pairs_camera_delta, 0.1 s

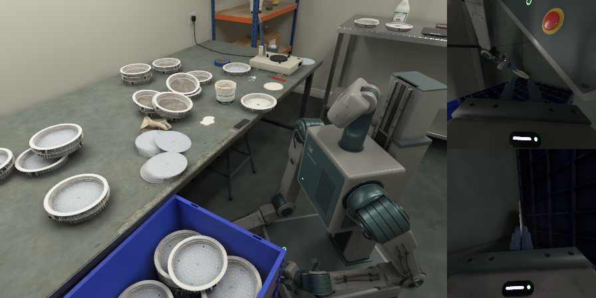R -53 637 1346, -11 98 -13, -41 -17 -90, 2. L 220 513 1104, -50 28 82, 51 86 2, 26. Camera 1412, -1 -81 -59

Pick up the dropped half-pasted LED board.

R: position x=+2 y=-11 z=-4 rotation rx=+0.0 ry=+0.0 rz=+0.0 grip=-2 | L: position x=+0 y=+0 z=+0 rotation rx=-0.1 ry=+0.0 rz=+0.0
